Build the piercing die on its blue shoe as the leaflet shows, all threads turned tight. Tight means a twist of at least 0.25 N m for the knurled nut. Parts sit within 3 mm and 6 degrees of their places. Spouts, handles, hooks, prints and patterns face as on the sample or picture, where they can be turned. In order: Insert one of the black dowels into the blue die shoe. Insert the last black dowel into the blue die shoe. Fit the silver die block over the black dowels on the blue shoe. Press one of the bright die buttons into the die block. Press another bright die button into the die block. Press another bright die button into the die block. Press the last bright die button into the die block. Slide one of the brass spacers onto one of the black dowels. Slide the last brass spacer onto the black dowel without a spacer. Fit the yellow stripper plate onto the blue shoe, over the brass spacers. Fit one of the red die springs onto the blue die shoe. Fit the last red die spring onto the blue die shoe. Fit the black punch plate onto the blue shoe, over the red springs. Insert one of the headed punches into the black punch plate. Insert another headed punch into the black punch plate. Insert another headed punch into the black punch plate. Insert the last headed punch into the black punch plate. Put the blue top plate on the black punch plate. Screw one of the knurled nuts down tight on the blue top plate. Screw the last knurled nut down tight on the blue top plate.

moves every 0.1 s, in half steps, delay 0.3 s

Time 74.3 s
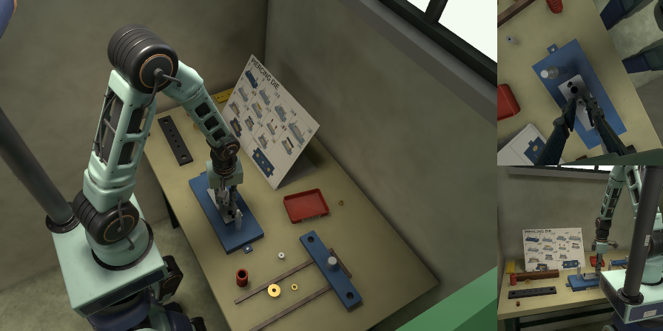C553 R488751405500600500402500479022e458601385

hold
hold
hold
hold
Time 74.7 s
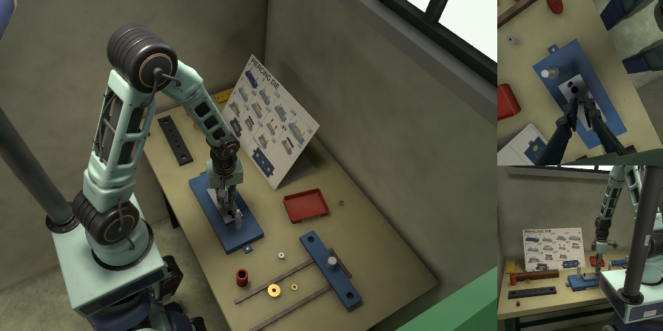C553 R488751406500600500402500479002e458601385

R500504500
R500510500
R498516499
R498520499
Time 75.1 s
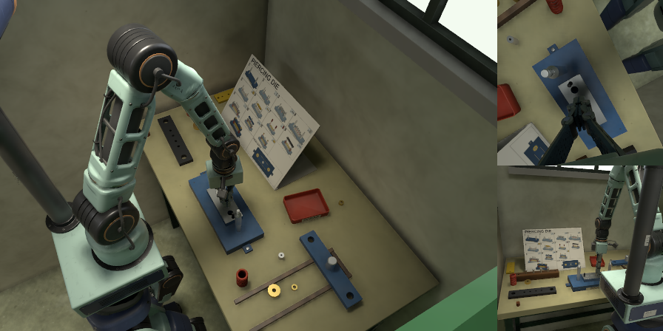C553 R487751405500600500402500479000e458601385

R497528498
R498536499
R497540498
R497538498
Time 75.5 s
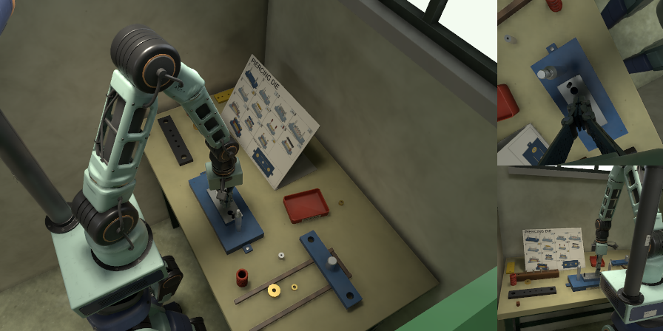C553 R487753405500600500402500479000e460602386

R497532498
R497532498
R497528498
R498518499
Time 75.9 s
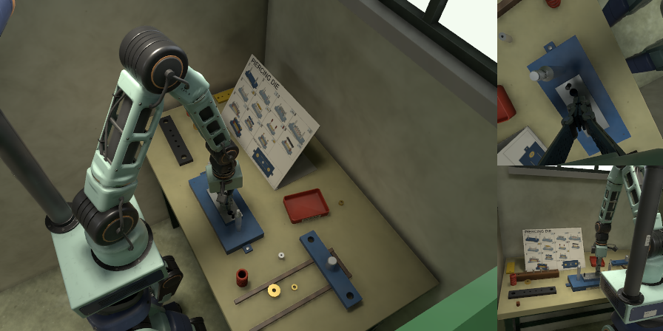C553 R487756405500600500402500479000e462603388

R498512499
R500506500
R500504500
hold
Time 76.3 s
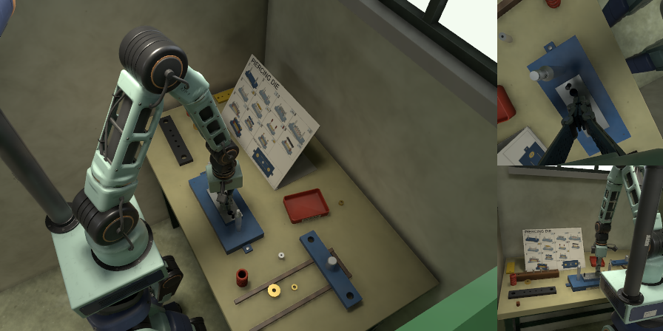C553 R487756405500600500402500479000e462603387

hold
R500492500
R503476500
R513460499
R529450501500500500529
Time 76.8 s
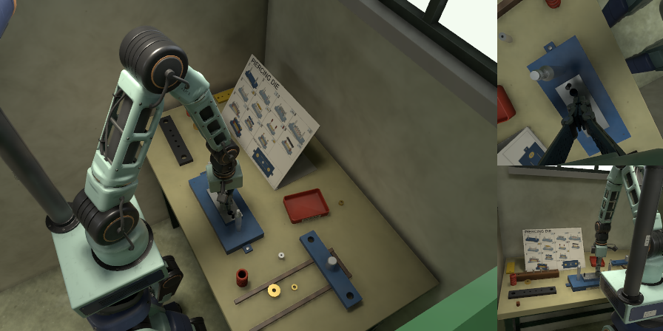C553 R487755405500600500402500479000e461603387

R556452500
R580462498
R594480488
R595496476
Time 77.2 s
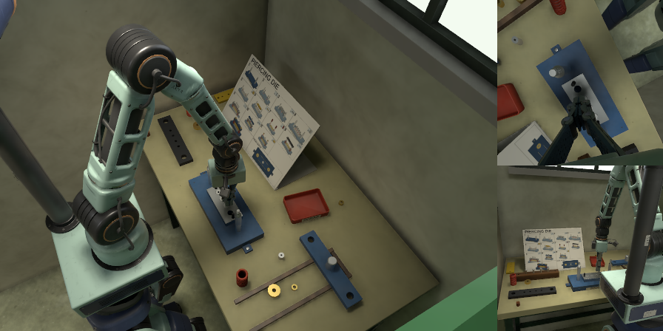C553 R492746406500600500402500479002e457599381

R589506460
R580512446e545520492
R566518431
R553522422
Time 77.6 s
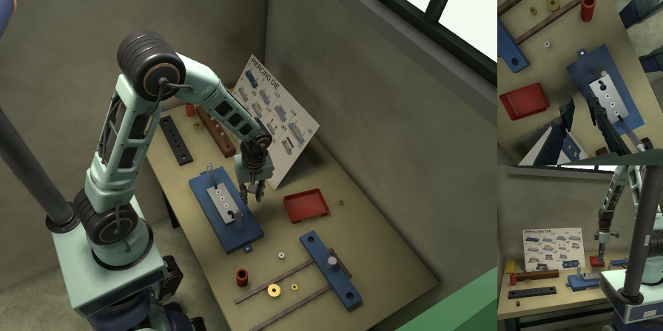C553 R512743402499600500402499479029e466603379

R539524413
R526526411
R514526424
R507528439
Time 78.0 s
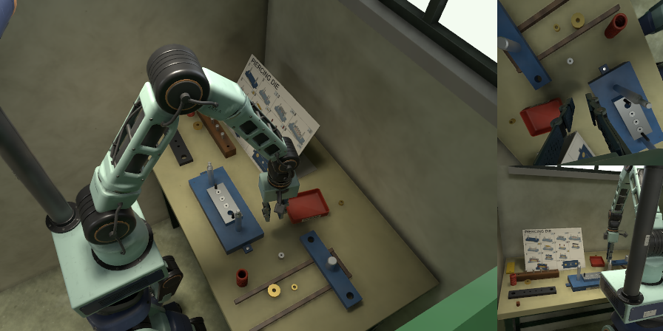C553 R526747387499600500402499479029e476607374

R501526464
R501524481
R500520493
R500514497
